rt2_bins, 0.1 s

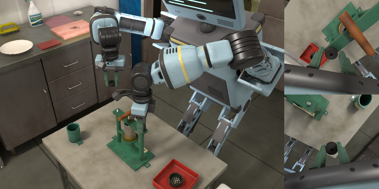R 499 -176 236, 0 -1 -100, 70 -71 1, 28. L 554 64 196, 0 0 -100, -83 -56 -1, 41. Base. Camera 1035 571 857, -55 -58 -60, -73 69 0

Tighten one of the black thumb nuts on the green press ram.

0 128 128 128 128 128 128 255 128 128 128 128 128 120 160 128 128 128
